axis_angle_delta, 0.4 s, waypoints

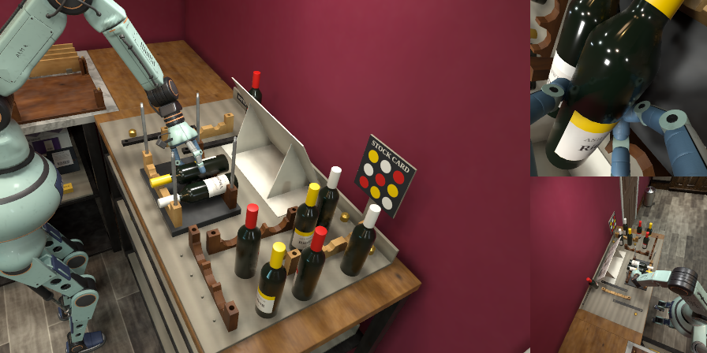R 470 -219 89, 17 -58 -80, 0 81 -58, 37, tips 0 -61 146, 6 7 143, -6 7 143. Base. Camera 112 -1079 868, 45 61 -65, 85 -51 11

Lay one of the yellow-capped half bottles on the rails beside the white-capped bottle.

position: -0.1 0.1 -0.2; rotation: -0.84 -0.20 0.51 0.5; gripper: 2.2; thumb: 0.0 4.2 -0.8; index: -1.0 -2.6 -1.5; middle: 1.5 -2.7 -1.9
